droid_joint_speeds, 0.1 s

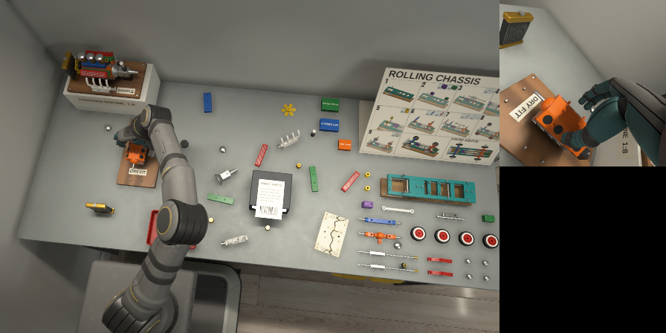R joints 35 55 57 84 -7 54 -83, 518 134 97, 2 2 -100, -2 100 2, 50, tips 13 9 104, 17 71 106, 4 71 106. Torso joints 521. Base. Camera 143 -255 1153, 31 3 -95, 11 -99 0

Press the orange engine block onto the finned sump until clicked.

[-0.03, 0.02, -0.01, -0.05, -0.01, 0.08, 0.00, 0.47, 0.000, 0.018, 0.000, 0.000, -0.012, 0.000, 0.000, -0.016, 0.000, 0.000, 0.000, 0.000, 0.00]
